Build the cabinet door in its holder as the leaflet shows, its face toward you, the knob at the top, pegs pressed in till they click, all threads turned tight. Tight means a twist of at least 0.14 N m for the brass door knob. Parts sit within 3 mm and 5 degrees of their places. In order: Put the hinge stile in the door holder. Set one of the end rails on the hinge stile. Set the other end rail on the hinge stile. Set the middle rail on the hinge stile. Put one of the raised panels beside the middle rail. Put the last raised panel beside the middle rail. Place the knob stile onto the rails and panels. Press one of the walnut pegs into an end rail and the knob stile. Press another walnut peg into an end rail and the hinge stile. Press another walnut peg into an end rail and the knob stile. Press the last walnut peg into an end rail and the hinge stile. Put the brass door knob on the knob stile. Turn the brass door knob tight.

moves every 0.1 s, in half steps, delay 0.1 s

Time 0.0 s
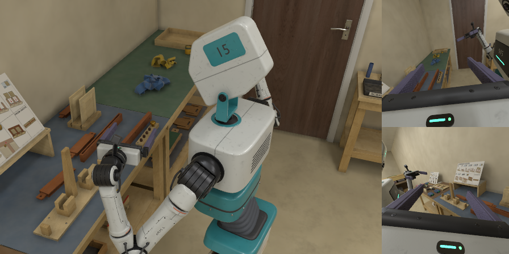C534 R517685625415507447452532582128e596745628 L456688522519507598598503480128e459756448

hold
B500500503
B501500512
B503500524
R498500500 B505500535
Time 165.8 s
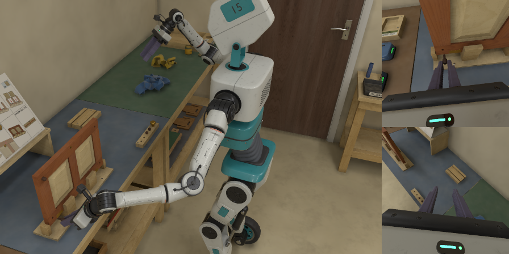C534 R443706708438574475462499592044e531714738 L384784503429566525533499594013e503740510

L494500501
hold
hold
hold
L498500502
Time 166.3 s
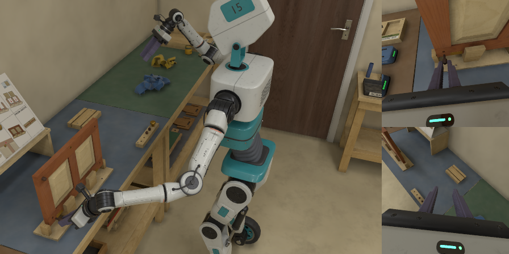C534 R443706708438574475462499592044e531714738 L383784503429566525533500594013e503740511

L492500503
L490502503502500500500
L490502503502502502500
L492500503
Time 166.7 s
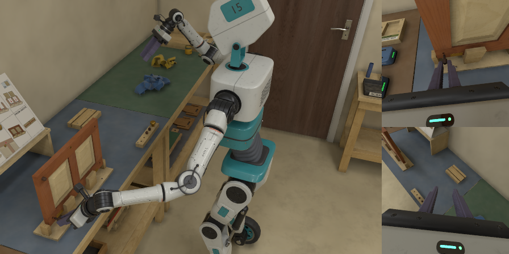C534 R443706708438574475462499592044e531714738 L381784504429565526534500594013e500740512

L491500505
L490500503
L490500503
L489500505
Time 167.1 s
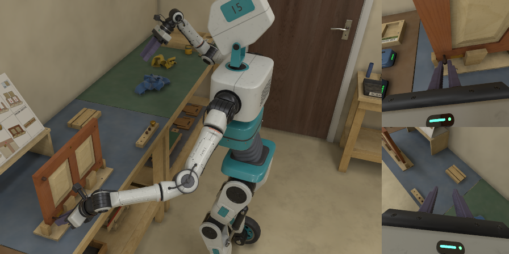C534 R443706708438574475462499592044e531714738 L379784505428565526534500594013e499739512

L491500505
L494500503
hold
hold
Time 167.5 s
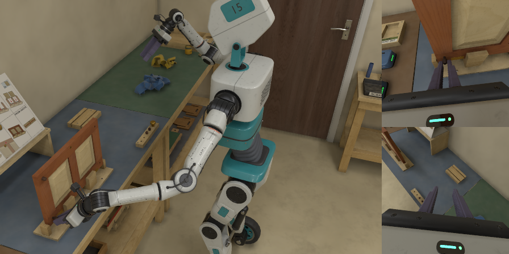C534 R443706708438574475462499592044e531714738 L378784505428565526534500594013e497739513

hold
L494500503
L489500505
L489500505
L487500507
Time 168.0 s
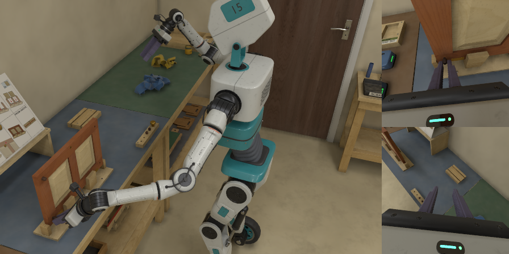C534 R443706708438574475462499592044e531714738 L377784505429565526534500594013e496739513

L485500506
L483500508
L481500508
L481500508
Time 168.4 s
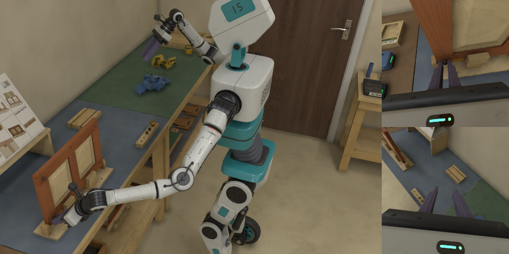C534 R443706708438574475462499592044e531714738 L376784506429566526534500594013e495738514

hold
hold
L491500505
L496500503
